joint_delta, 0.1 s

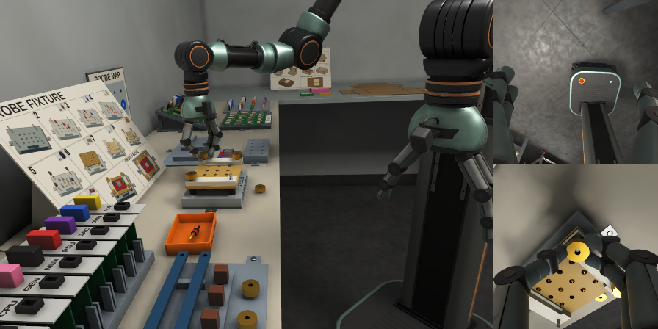R joints 23 16 72 15 -95 169, 535 -365 82, 0 0 -100, -99 -11 0, 17, tips 0 -17 145, 12 17 146, -12 16 146. L joints 13 -10 94 -10 -106 89, 484 182 114, 0 0 -100, 0 -100 0, 126, tips 0 75 145, 12 -74 147, -12 -74 147. Torso joints 880. Base. Camera 941 364 348, -56 -75 -35, -79 61 -5

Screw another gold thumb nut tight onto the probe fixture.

R500501500501500470504t500498500i500504500m500504500 B500500500
